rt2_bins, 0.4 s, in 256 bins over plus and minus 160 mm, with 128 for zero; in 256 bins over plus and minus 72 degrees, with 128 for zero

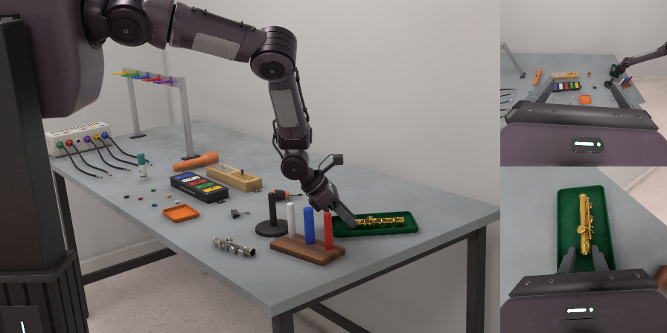R 336 -646 25, 6 -64 -77, -100 -9 0, 31. L 450 82 520, 37 -83 -42, -89 -44 9, 110. Camera -1203 -632 654, 95 14 -29, 12 -99 -9

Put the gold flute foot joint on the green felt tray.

0 127 136 153 128 128 128 183 128 128 128 128 128 128 0
